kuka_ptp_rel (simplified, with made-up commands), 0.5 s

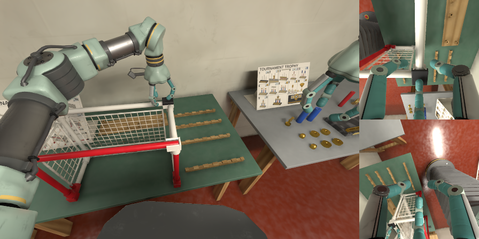R joints 120 59 -89 107 -123 145 27, 403 -331 484, 0 0 -100, -85 52 0, 41, tips 0 -29 147, 25 15 147, -25 14 146. L joints 98 18 -89 66 -123 117 51, 605 109 351, 2 -2 -100, 75 66 0, 52, tips 0 35 147, 30 -17 147, -28 -16 144. Torso joints 408. Base. Head 3 44. Camera 105 2 717, 72 4 -70, 5 -100 0

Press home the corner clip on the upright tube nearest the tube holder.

R: PTP_REL {A1 0.13, A2 0.30, A3 0.04, A4 0.27, A5 0.04, A6 0.07, A7 -0.03}
L: PTP_REL {A1 1.52, A2 -0.04, A3 0.16, A4 -0.04, A5 0.65, A6 0.91, A7 -0.38}
L: GRIP(57.3)
L: SET_middle({middle_x -2.4, middle_y -1.7, middle_z 1.2})
